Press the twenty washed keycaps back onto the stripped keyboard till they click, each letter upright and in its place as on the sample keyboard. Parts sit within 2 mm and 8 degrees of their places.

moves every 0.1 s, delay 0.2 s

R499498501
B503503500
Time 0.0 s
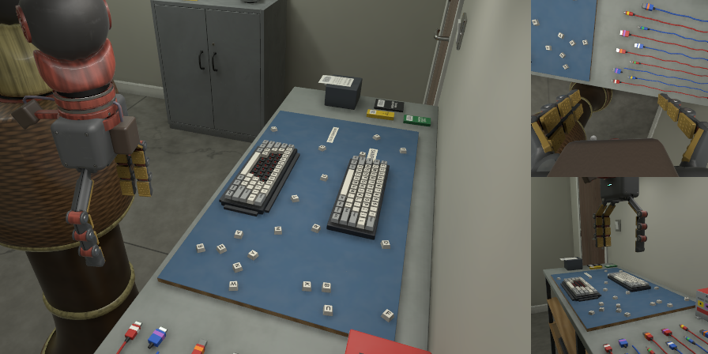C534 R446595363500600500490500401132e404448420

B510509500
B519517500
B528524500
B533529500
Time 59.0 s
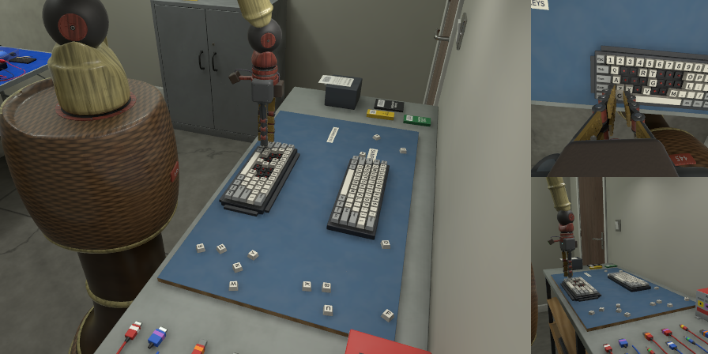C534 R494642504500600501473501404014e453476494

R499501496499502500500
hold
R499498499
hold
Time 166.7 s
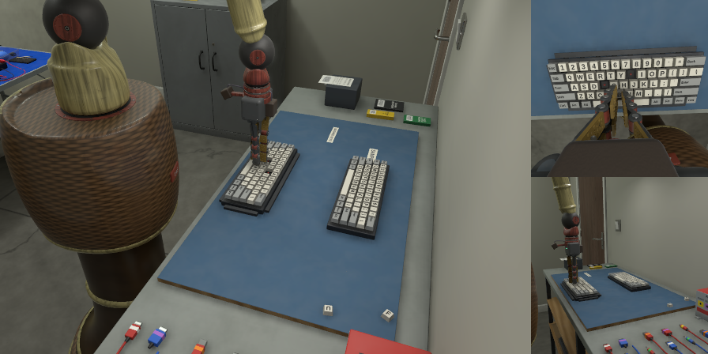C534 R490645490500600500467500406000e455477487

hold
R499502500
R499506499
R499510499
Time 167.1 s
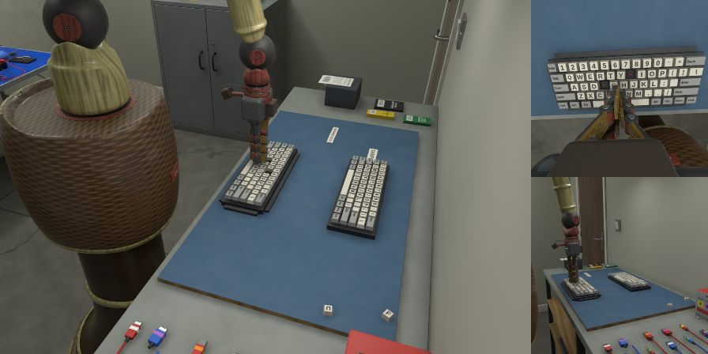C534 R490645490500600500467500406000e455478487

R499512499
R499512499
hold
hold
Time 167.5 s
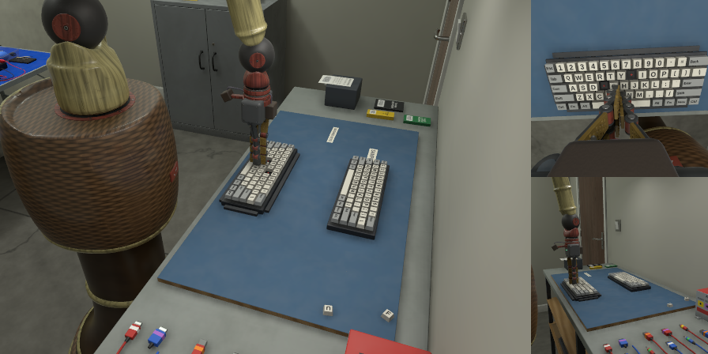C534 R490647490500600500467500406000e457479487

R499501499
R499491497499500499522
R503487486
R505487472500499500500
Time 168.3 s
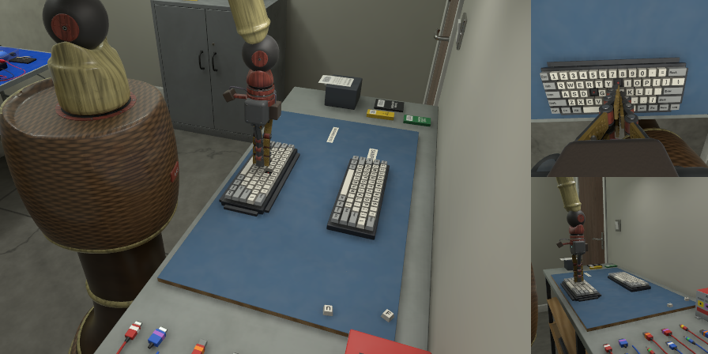C534 R494643476500600500469500405000e455477476

R518498439499497500500
R517498439499497500500
R517498439499497500500
R517499439498497500500
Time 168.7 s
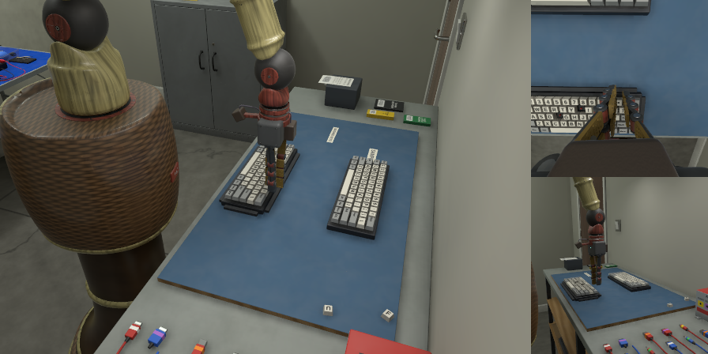C534 R502643451500600501473501404019e457480461

R518498439498497499500
R517498439499496499500
R518498439499496500500
R517499440499497500500
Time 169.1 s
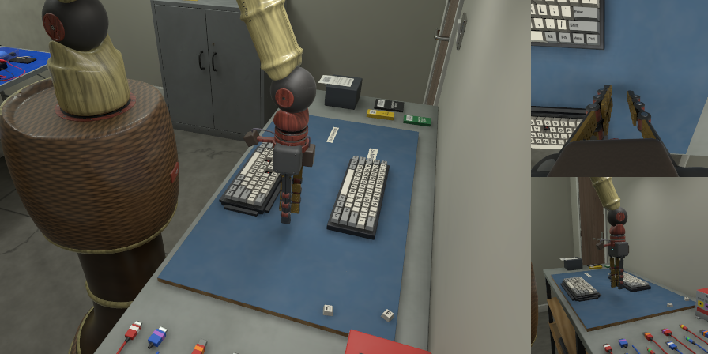C534 R511643422500600501479501402028e459485447

R518499440498497500500
R517499440498497500500
R517502441499497500500
R517506445499497499500
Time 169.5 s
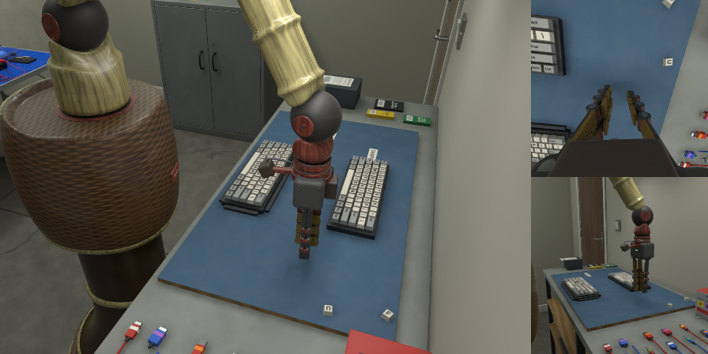C534 R518643399500600501483501402028e462494434

R512511460
R507512477
R503507492499499500500
hold
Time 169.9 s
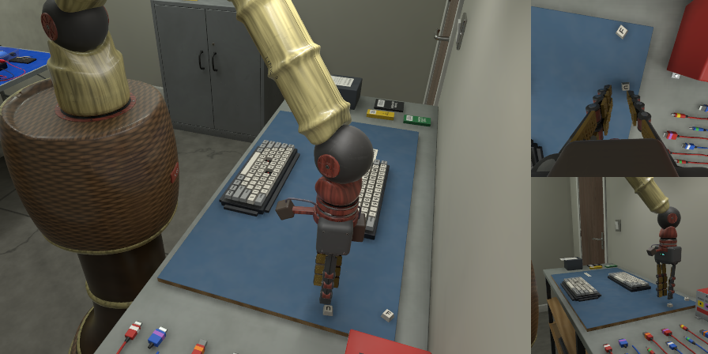C534 R524647378500600501486501401028e465504424

hold
R499498501499500499500
hold
hold
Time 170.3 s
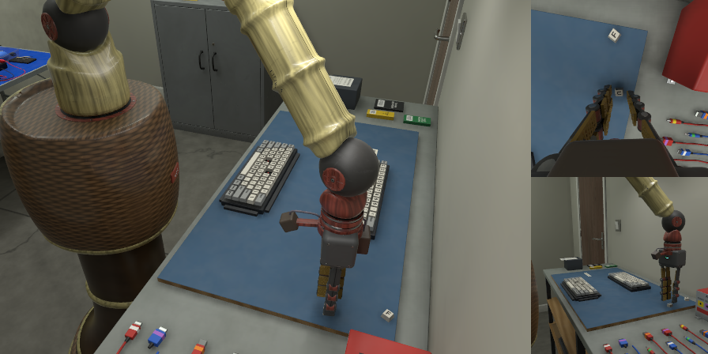C534 R525649377500600500487500401028e466505424

R499498501
hold
R499497502
R499497503
hold
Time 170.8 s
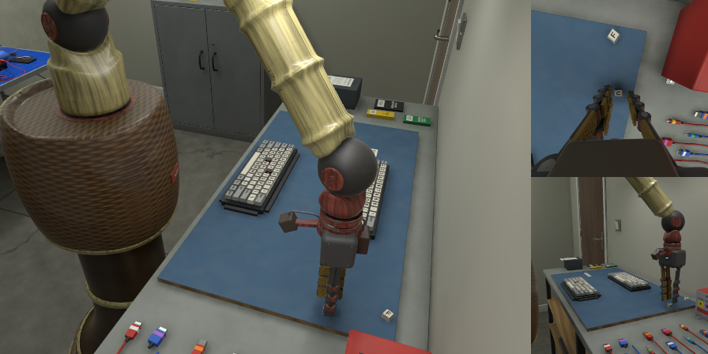C534 R525649377500600500487500401028e466505424

hold
hold
R499504501
R499509501
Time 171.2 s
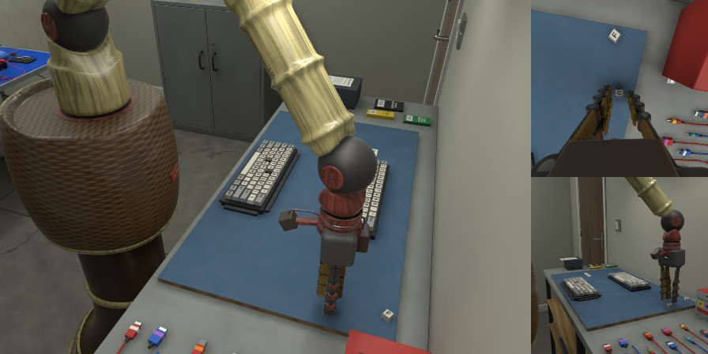C534 R525648377500600500487500401028e466504424

R499509501
R499504501500500500482
R499501501
hold
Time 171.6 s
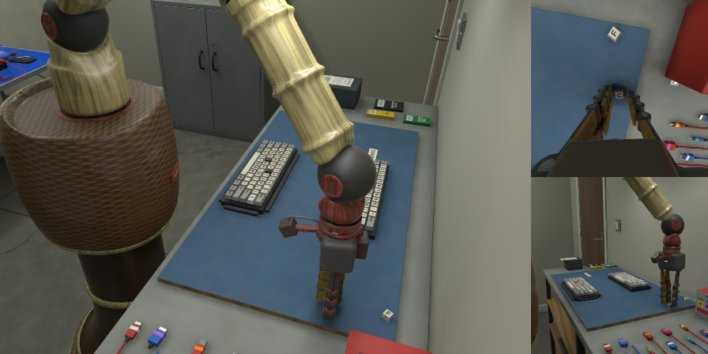C534 R525652377500600500487500401028e467507423

hold
hold
hold
hold
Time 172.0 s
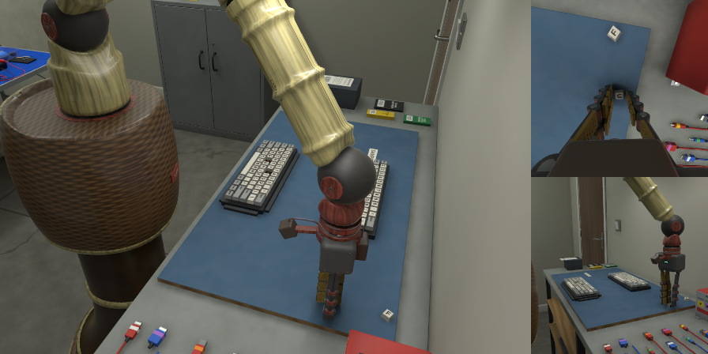C534 R525653377500600500487500401019e467507423

hold
R499496502500499500500
R497486507500495500495
R495476514499490500500
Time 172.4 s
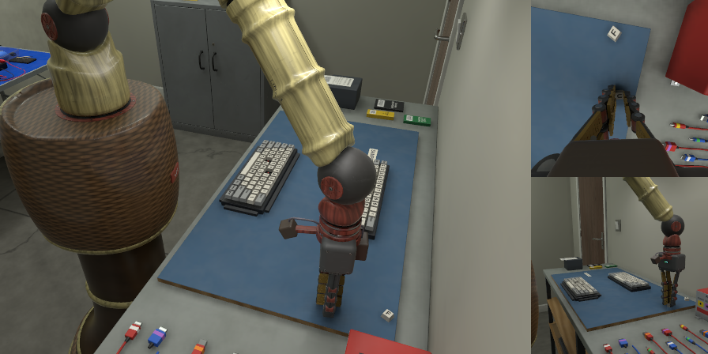C534 R525652377500600500487500401014e467507423

R491473531499485500500
R488477547500482500500
R486485556501480500500
R485492558501479500500
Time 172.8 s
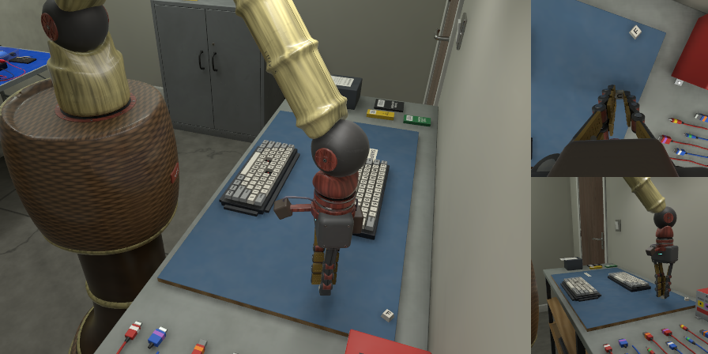C534 R522643389501600499507499400014e463496432

R485497558501479501500
R485498558501480501500
R484499558501480500500
R484499558501479500500
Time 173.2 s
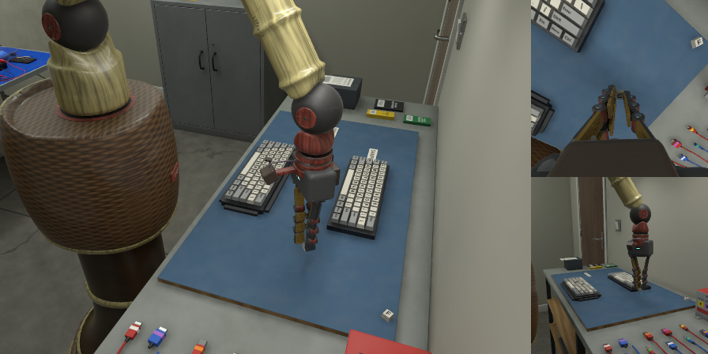C534 R515641413500600499537499407014e461487444

R484498558501479500500
R485498558500480500500
R485499558500480500500
R485499559501479501500
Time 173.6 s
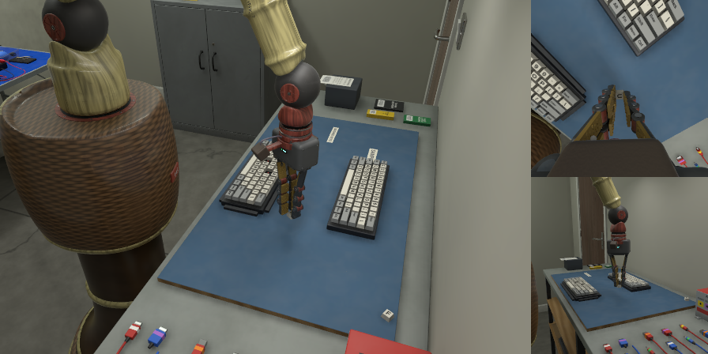C534 R509641438501600499563499422014e458481457

R485499558501479501500
R485499557501480500500
R484501557502480500500
R485502555502480500500
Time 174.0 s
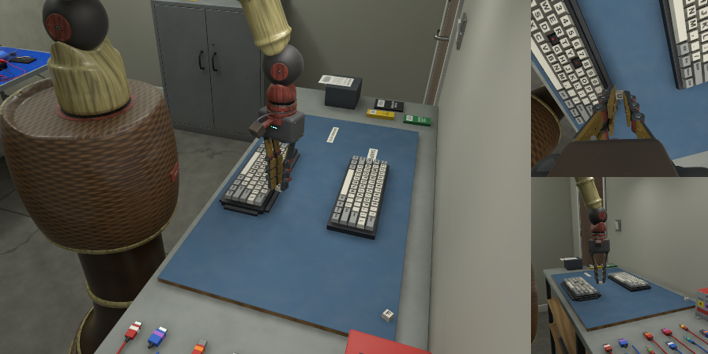C534 R502641462500600498583499445014e456478471

R489504542501484500500
R493505527501490500500
R496503512
R499500502501499500500
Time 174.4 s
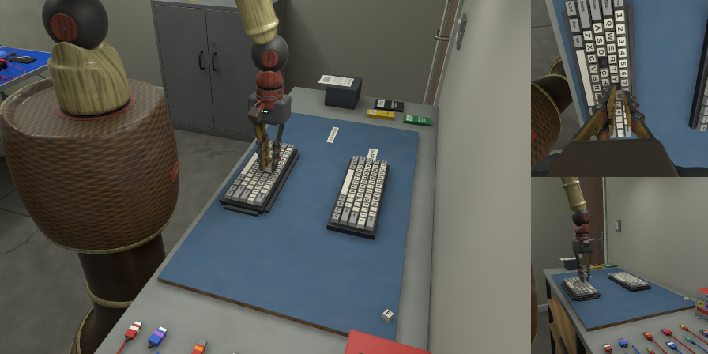C534 R497643481500600499594499466014e456477481

hold
R499499499
hold
R499501500
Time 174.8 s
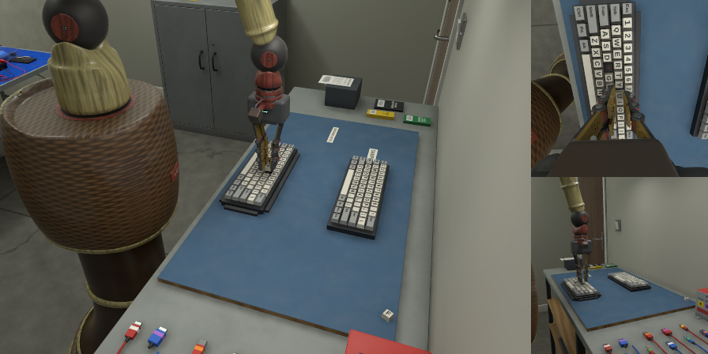C534 R497644482500600500594500467014e456478482

R499503499
R499505499
R499504499500500500510
R499502499500500500508
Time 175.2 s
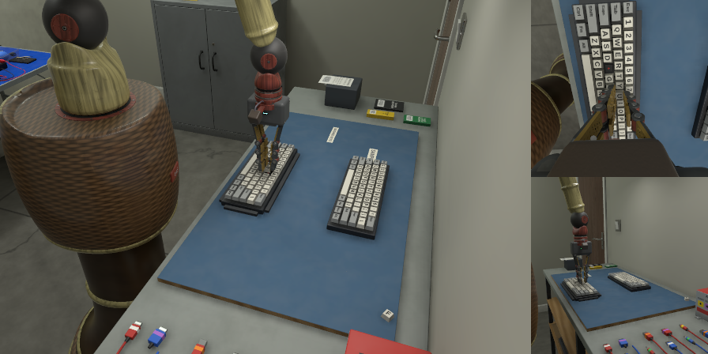C534 R497646482500600500594500467014e457479482

hold
hold
hold
hold
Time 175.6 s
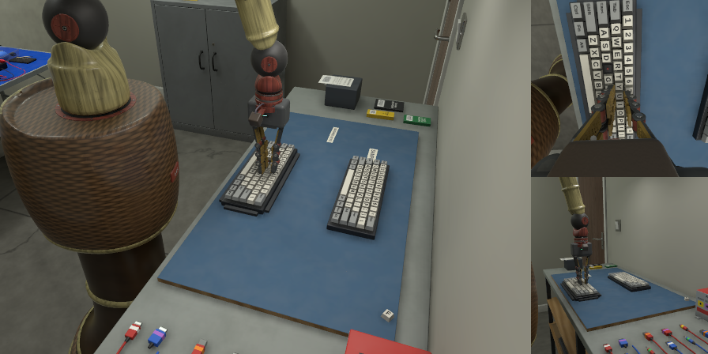C534 R497646482500600500594500467022e458480482

hold
hold
R499497499
R499495499500500500478
R499495499
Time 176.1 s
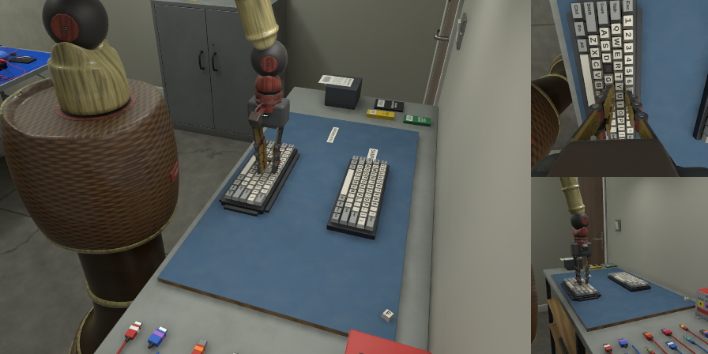C534 R497646482500600500594500467022e458479482

hold
hold
hold
hold
